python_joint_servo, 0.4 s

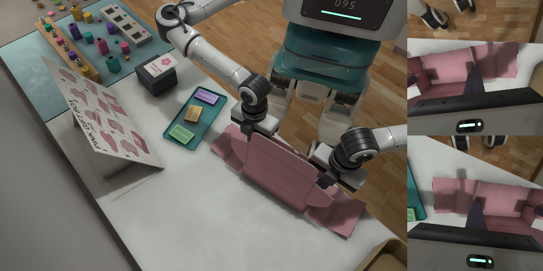R joints 83 38 -95 108 -98 78 -92, 428 -118 67, 3 9 -100, 29 95 9, 0. L joints 83 27 -94 88 -92 80 -136, 483 91 65, -3 -8 -100, 29 95 -9, 0. Torso joints 354. Base. Camera 932 -30 910, -49 -25 -84, -39 92 -5
right.servo_j([1.442, 0.658, -1.655, 1.884, -1.718, 1.356, -1.606])
right.gripper.move(0.000)
left.servo_j([1.447, 0.476, -1.634, 1.542, -1.613, 1.388, -2.373])
left.gripper.move(0.000)
torso.move(0.354)
base.move(0.000, 0.000, 0.000)

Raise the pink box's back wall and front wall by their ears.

right.servo_j([1.440, 0.657, -1.656, 1.879, -1.716, 1.356, -1.609])
left.servo_j([1.436, 0.479, -1.640, 1.545, -1.622, 1.377, -2.359])
